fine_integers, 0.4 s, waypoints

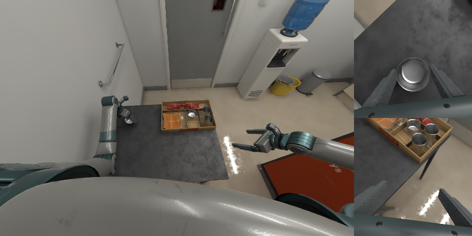R 439 -337 981, 38 39 -84, 71 -70 0, 126. L 563 425 849, 18 -7 -98, -39 -92 0, 77. Base. Head 7 57. Camera 123 7 1626, 54 7 -84, 12 -99 0
43901,-33705,98131,-26013,-10814,-7718,12608,56255,42476,84867,30281,-6162,2945,7699,0,0,0,1204,9990

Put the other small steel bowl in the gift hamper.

43911,-33713,98124,-26008,-10811,-7721,12608,56566,40100,90810,30267,-6164,2936,7018,14,13,3,1197,9988
